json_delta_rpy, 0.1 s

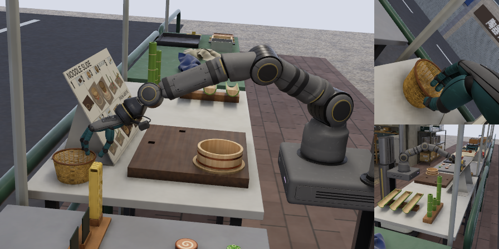R 706 197 74, 23 7 -97, 93 28 24, 22, tips 13 22 104, 18 57 106, 3 57 105. Base. Camera 387 1399 582, 6 -95 -32, -99 -8 6

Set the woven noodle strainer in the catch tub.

{"arm": {"position": {"x": 0.5, "y": 0.0, "z": -2.7}}}
